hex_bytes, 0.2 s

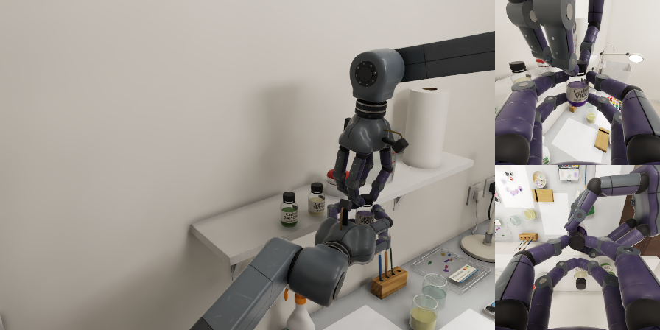R 226 408 858, -5 100 7, -81 0 -59, 20, tips 24 -20 175, 22 19 175, -22 5 175, -22 -7 175. L 237 456 837, 50 6 86, 87 0 -50, 26, tips 22 23 175, 22 -23 175, -22 -25 174, -22 25 175. Camera 1696, -1 36 93, 100 3 0

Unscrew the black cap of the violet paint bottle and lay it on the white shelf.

7FD8058007E97F1779F7C80080080080D80C800800800800800800800800800800800800800EB9800800800800800800800800800800800800
